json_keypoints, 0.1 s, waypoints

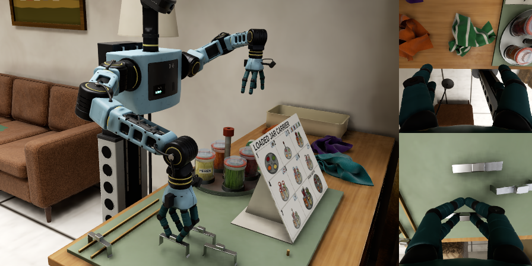R 517 -475 75, 0 0 -100, 100 -5 0, 0, tips 19 -8 130, 19 6 130, -19 16 131, -19 -19 131. L 363 324 310, 0 0 -100, 0 -100 0, 112, tips 19 66 131, 19 -66 131, -19 -66 131, -19 66 131. Base. Camera 973 -1160 611, -48 82 -31, 86 52 3
{"right": {"points": [516.8, -474.8, 194.8, 506.6, -474.7, 74.8, 526.6, -475.7, 74.8], "thumb": [18.5, -7.8, 130.4], "index": [18.6, 5.6, 130.4], "middle": [-18.6, 15.8, 131.4], "ring": [-18.6, -18.8, 130.9]}, "left": {"points": [363.6, 323.8, 429.7, 363.3, 257.9, 309.7, 363.3, 389.6, 309.7], "thumb": [18.6, 66.1, 131.0], "index": [18.6, -66.1, 131.0], "middle": [-18.6, -66.1, 131.0], "ring": [-18.6, 66.1, 131.0]}, "base": [0.0, 0.0, 0.000]}

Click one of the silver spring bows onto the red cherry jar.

{"right": {"points": [516.6, -475.3, 182.8, 506.2, -474.7, 62.8, 527.1, -475.6, 62.8], "thumb": [18.5, -6.2, 129.9], "index": [18.6, 1.6, 129.4], "middle": [-18.6, 10.3, 129.9], "ring": [-18.6, -13.9, 129.6]}, "left": {"points": [363.7, 324.7, 429.7, 363.5, 258.8, 309.7, 363.5, 390.5, 309.6]}, "base": [0.0, -0.1, 0.000]}
